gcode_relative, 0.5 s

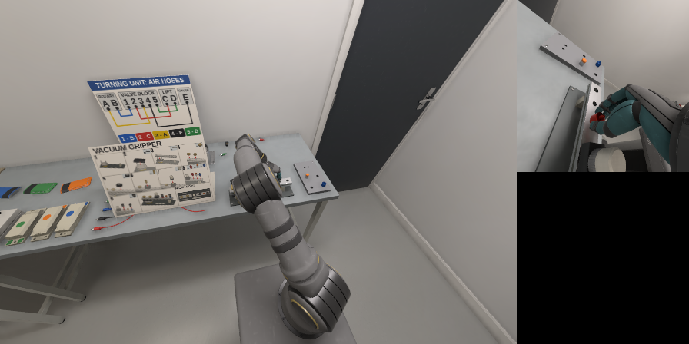R 503 -25 940, -1 -2 -100, -41 -91 2, 13, tips 13 26 105, 18 52 106, 3 51 105. Base. Camera 19 142 1518, 68 -15 -72, -21 -98 0

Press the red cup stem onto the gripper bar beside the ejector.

G91 G1 X0.5 Y0.0 Z-8.1 A0.0 B0.0 C0.0 S0.2
